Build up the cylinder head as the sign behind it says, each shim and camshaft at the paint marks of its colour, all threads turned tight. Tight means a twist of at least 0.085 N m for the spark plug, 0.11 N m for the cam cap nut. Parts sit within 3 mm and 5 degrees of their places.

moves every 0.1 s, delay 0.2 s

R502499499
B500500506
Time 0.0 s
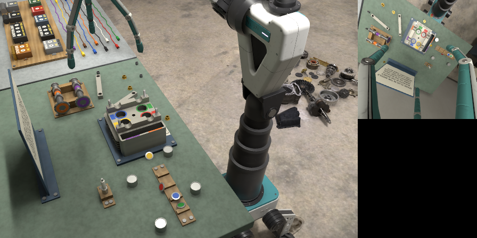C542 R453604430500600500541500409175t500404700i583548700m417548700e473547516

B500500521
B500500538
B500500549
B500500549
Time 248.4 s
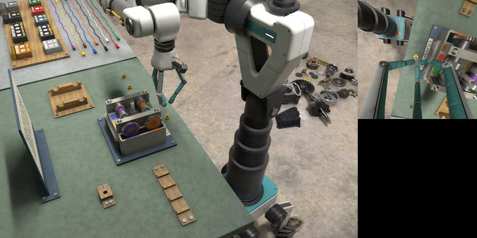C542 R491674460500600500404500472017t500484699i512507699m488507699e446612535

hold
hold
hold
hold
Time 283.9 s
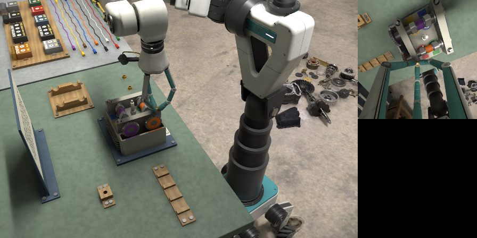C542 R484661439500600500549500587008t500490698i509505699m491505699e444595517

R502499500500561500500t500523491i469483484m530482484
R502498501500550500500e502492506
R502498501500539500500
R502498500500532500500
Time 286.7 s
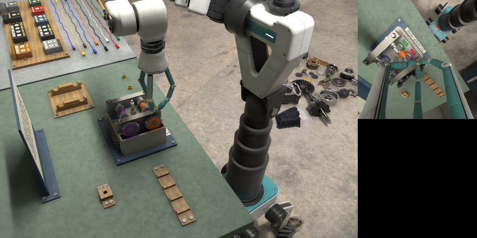C542 R484661439500600500572500431008t500490698i511504699m493507699e445589518

R502498500500507500500
R502498500500505501500t501522491i462495483m522470483
hold
hold
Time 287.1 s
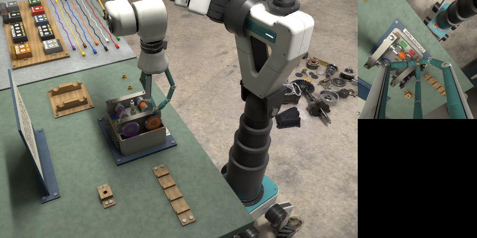C542 R484661439500600500566500425008t500490698i511504699m493507699e445588518

R502499500500501500500t501522491i461495482m522468483
hold
Rt501523490i460496482
Rt500512496i481495493m514486493
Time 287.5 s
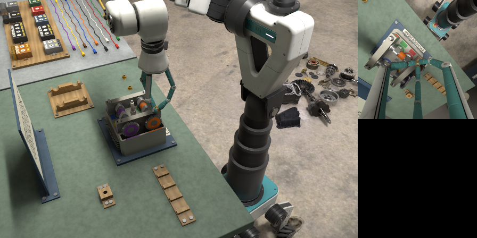C542 R484661439500600500565500424008t500490698i511504699m492507699e445588518

R502498500t500501500i500499500m501500500
Rt500499500i501500500m499500500
Rt500498500i501501500m498500500
Ri501502500m498500500
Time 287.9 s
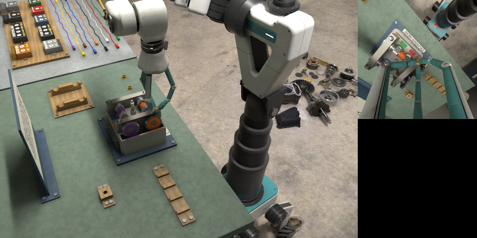C542 R484661439500600500565500424011t500489699i512503699m492508699e445588518

R502499500t500498500i502502500m498500500
Rt500497500i502502500m497501500
Rm498500499
Rt500499500i501502500m498501500
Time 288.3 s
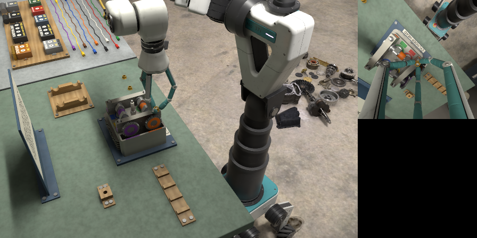C542 R484661439500600500565500424015t500486699i513505699m489509699e445588518

Rt500499500i501502500m498500500
R500492502i501502500e502495507
R498479506t500498500m498500500
R493472518500490500500i500501500
R486474534500472500500
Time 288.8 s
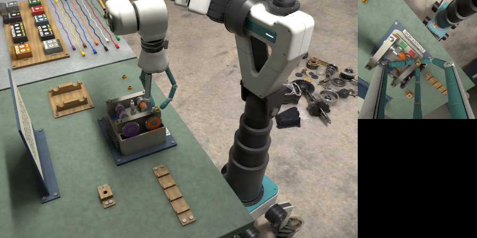C542 R484660439500600500565500424021t500483699i515508699m486509699e445588518

R480484547500454500500
R477493554500444500500
R476502556501440501500
R476508555501439501500e521525566
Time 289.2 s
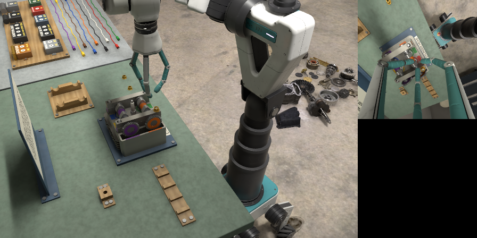C542 R478652451500600499587499450023t500482699i515509699m485510699e447588531

R477512554501439501500e526523566
R477516553501438500500
R478520552500438500500
R479525551500438501500
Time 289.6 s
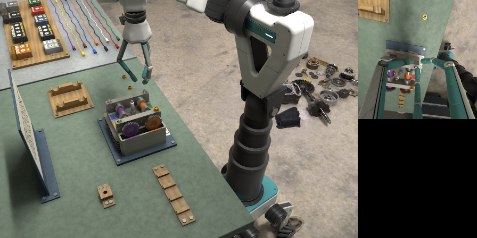C542 R470655470500600499598500518023t500482699i515509699m485510699e454596553

R479528549500438501500
R480530548501438501500
R480533546501438501500
R481537543500438501500
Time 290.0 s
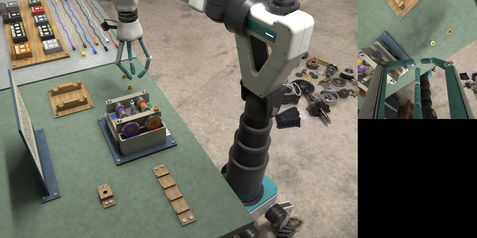C542 R462664487500600499562500579023t500482699i515509699m485509699e466604573

R485539537500446501500
R489539527500460501500
R494531516500476501500
R498519507
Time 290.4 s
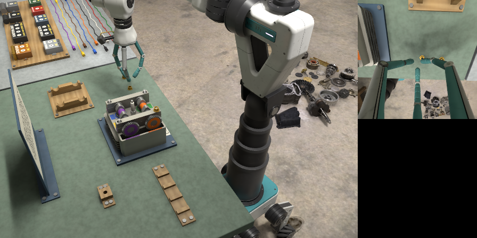C542 R456677501500600500499500600023t500482699i515509699m485510699e479609585

hold
hold
R501499499500499500500
hold
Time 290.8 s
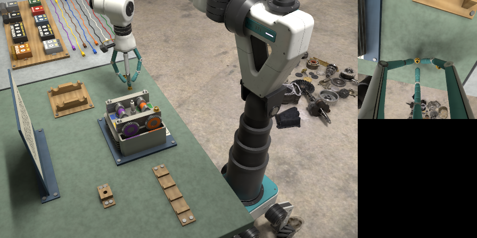C542 R454684504500600500484500599023t500482699i515509699m485510699e483610588

hold
hold
R502487500
R502476500500496500500
R502474500500482500500
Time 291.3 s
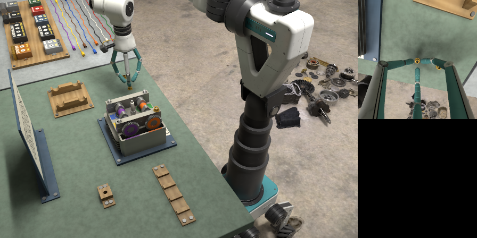C542 R454684504500600500483500599023t500482699i515509699m485509699e483610588

R502481499501465500500
R502492499501454500500
R502500499500449500500
R502505500500448500500e504503503
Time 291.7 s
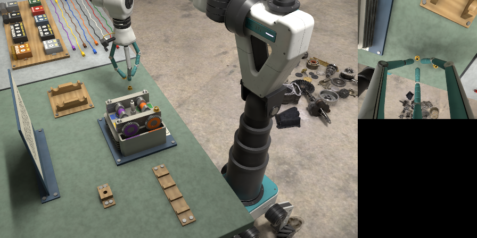C542 R454677504500600500466500594023t500482699i515509699m485510699e482609588

R501508500500449501500e504504503
R501514500500461500500e504504503
R501518499500475500500e504502503
R502515500500487500500e504501503
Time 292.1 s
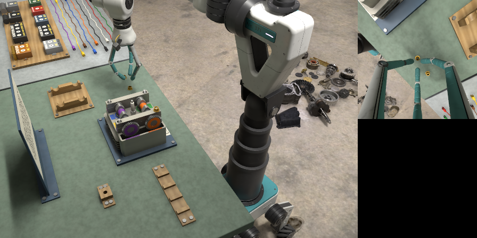C542 R455678504500600500419500559023t500482699i515509699m485510699e482610588

R502508500e504500503
Re503500502
hold
hold
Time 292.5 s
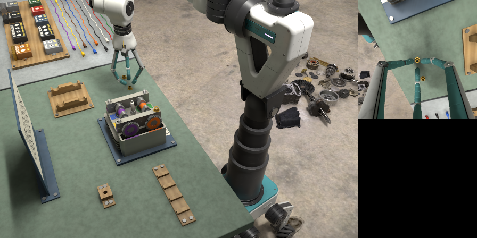C542 R454683504500600500408500539023t500482699i515509699m485510699e482610588

R501501499500499500500
R501504499500497500500
R501508500
R502512500
R502513500
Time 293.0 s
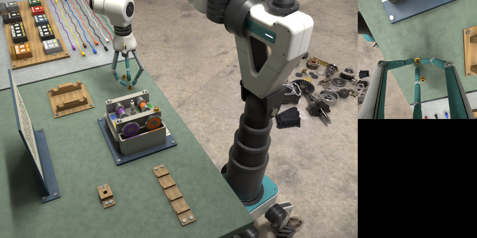C542 R455684504500600500407500537023t500482699i515509699m485510699e482610588

R501513499
R501509499
hold
hold
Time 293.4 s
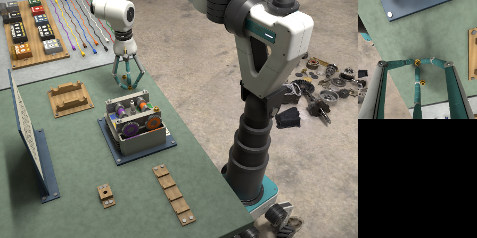C542 R455689504500600500407500536023t500482699i515509699m485510699e482611588

hold
hold
Rt500503500i496498500m503497500
hold
Rt500503500i496498500
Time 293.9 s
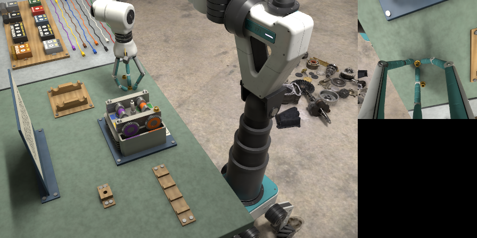C542 R455690504500600500407500536022t500482699i515509699m485509699e482611588

Rt500503500i496498500m503498500
Rt500503500i496498500m503498500
Rt500503500i496498500m504498500
Rt500499501i499499500m501500500
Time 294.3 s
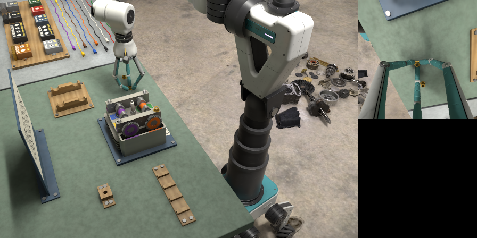C542 R454690504500600500407500536013t500486699i510506699m489506699e482611588

Rt500503499i494496498m506497498
Rt500508497i489494495m511494495
Rt500511496i486493494m513493494
R503492498
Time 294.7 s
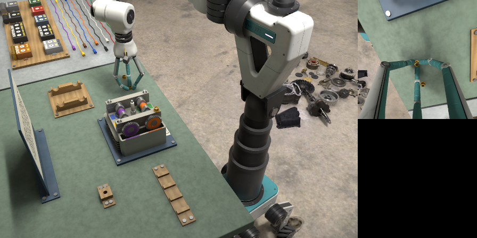C542 R454690504500600500407500536011t500487699i509505700m490506699e482611588

R504480495t500509497i487493494
R507467487500489500500
R512458476500471500500
R516455467500455500500
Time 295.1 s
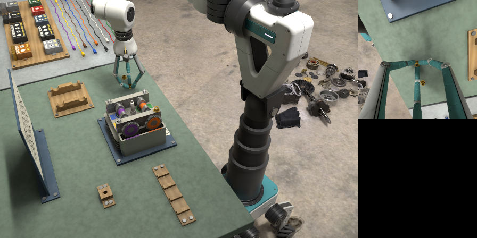C542 R455688504500600500407500536009t500488699i509505699m490505699e482611588

R519455460500446500500
R520457457500443500500
R521459455500442500500e463489461
R522461454500442500500
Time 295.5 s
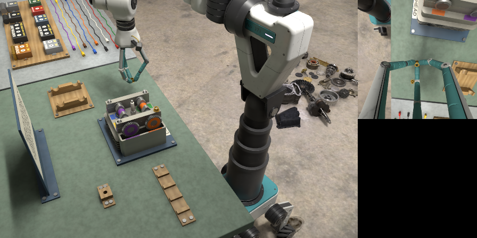C542 R459674494500600500400500494009t500488699i508505699m490505699e473609581

R522461454500442500500
R523463453500443500500
R523466452500443500500e470484445
R521478456500452500500
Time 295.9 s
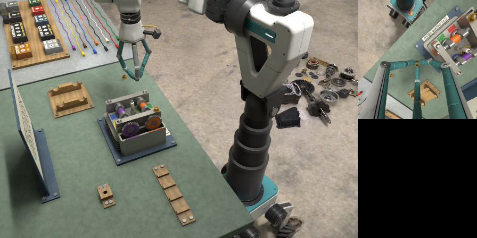C542 R466659477500600500433500426009t500488699i508505699m490505699e460605565

R517495466500467500500
R512507478500482500500
hold
hold
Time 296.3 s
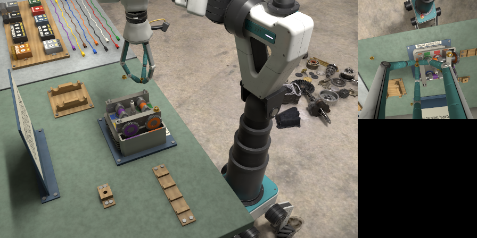C542 R472653463500600500478500403009t500488699i508505699m490505699e450601547

hold
hold
R502502499
R503504498
R503507499
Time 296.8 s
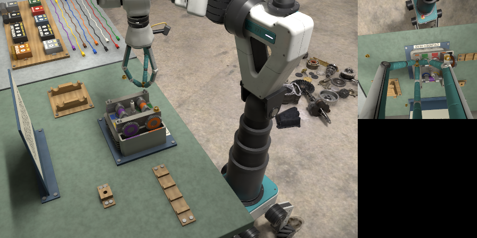C542 R473655461500600500482500402009t500488699i508505699m490505699e449602544

R502509499
R502510500
R501509499
R501506499
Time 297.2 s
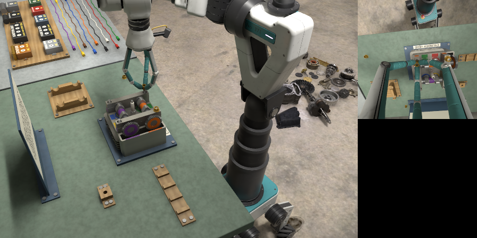C542 R474657461500600500482500402009t500488699i508505699m490505699e449603544

hold
R502500500
hold
hold
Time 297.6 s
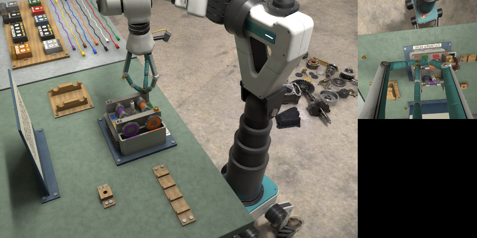C542 R473660461500600500482500402009t500488699i508505699m490505699e449604544

R501499500500524500500t500515494i482489492m519489492
R501499501500549500500t500518492i477486489m523486489e503497507
R501499501500568500500t500518493m523485489
R501499501500574500500i476486489
R501499501500576500500e503496506
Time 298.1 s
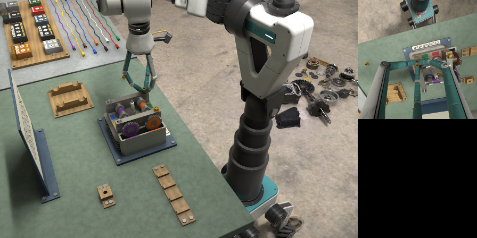C542 R473660461500600500460500408008t500489698i509505699m491506699e449603544

R501500501500576500500
R502500501500576500500
R502500500500576500500
R502499500500576500500e502495504
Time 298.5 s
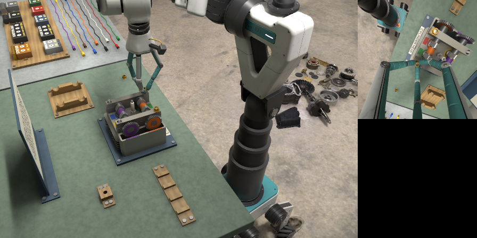C542 R473660461500600500404500472008t500489698i509505699m491505698e449602545

R502499500500576500500
R502500500500576500500e503493506
R502500500500576499500
R502500500500576499500
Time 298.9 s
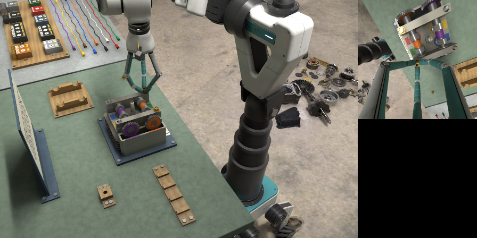C542 R473660461500600500418500557008t500489698i509505699m491505698e450600545

R502500500500576500500
R502500499500576500500e503496505
R502499499500576500500
R502499499500576500500i475487488
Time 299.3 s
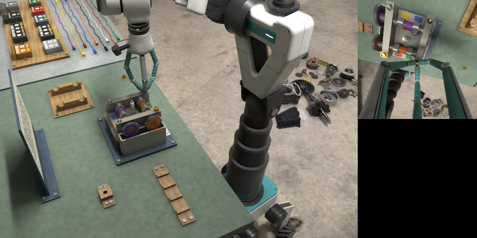C542 R473660461500600500481500598008t500489698i509504699m491505698e450599546

R502500499500576500500e503495505
R501500499500576500500
R501499499500576500500
R501499499500576500500
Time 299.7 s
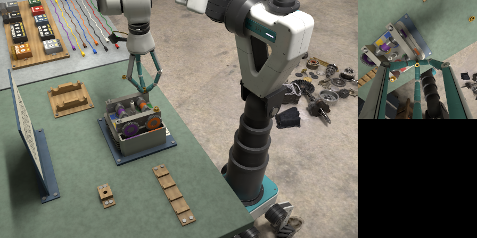C542 R473660461500600500572500569008t500489698i508505699m491505698e450597546

R501499499500576500500e503496505
R501499499500576500500
R501499500500577500500
R501499500500577500500e504495504
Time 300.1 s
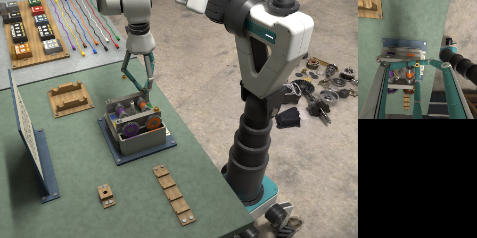C542 R473660461500600500600500498008t500489698i508505699m491505699e451595546

R501500500500572501500
R501499500500551501500
R501499500500528500500
hold
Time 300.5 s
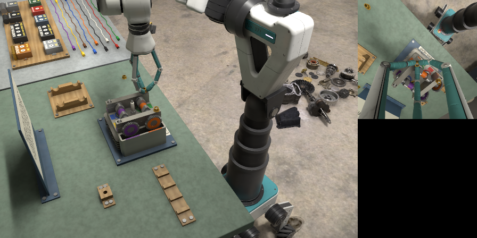C542 R474660461500600500553500415008t500489698i508505699m491505699e451593547

hold
hold
hold
R501499500501496501500t500509497i487493495m512492495
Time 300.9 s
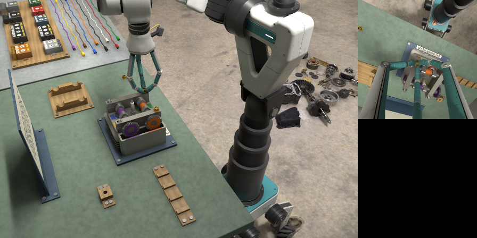C542 R474660461500600500531499405008t500489698i508505699m491505699e452592547

R501498500501490501500t500499500i500500501m500500501
R501498500500470500500i501500500m499500500
R501498500500449500500t500498500i501500500m499501500e501504504
R501499500500433500500t500498500i501500499m499501499
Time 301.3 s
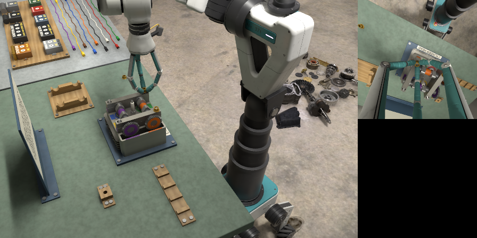C542 R473660461500600500537500407011t500488698i509506700m490506699e451592546

R501499500500427500500i501500499m499501499
R502499500500425500500m500501499e500507503
R502499500500424500500t500501500
R502499499500424501500
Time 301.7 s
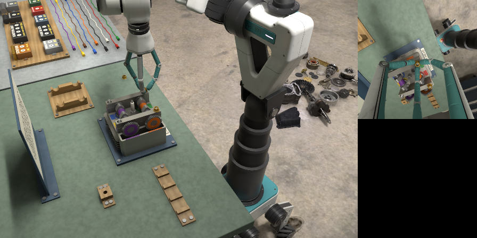C542 R473660461500600500585500448015t500486698i512507699m488507699e451594546

R502499499500424501500i501500500m499500500e500505502
R501499499500424500500
R502498500500424500500
R502499500500424500500
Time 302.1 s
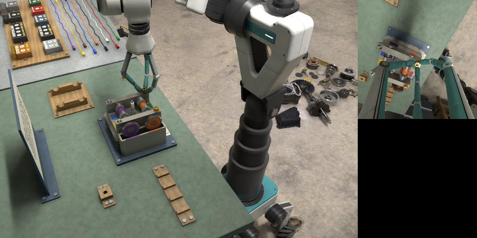C542 R473660461500600500590500544015t500486698i512507699m487507698e450596546

R502499500500425500500t500498501i502501501m499501501e501507503
R501499500500425500500
R502499500500424500500e500504504
R502499500500424500500t500499500i501501500
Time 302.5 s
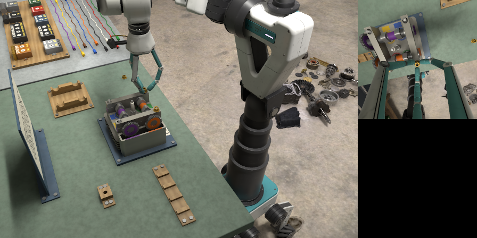C542 R473660461500600500534500594016t500486698i512507699m487507699e450598546

R501499499500424500500t500499500
R501499499500424500500t500499500i501501500m499500500e500506503
R501499499500424500500t500499500
R502499500500424500500
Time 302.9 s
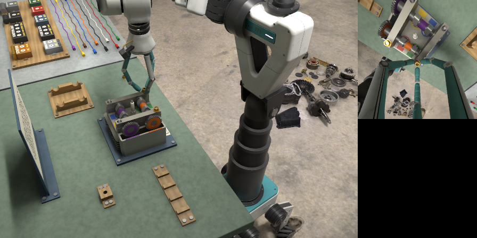C542 R473660461500600500439500579020t500484699i514508699m486508699e450599545

R502498500500424500500e501506504
R502499500500424500500
R502499499500425500500
R502500499500425500500e501504504
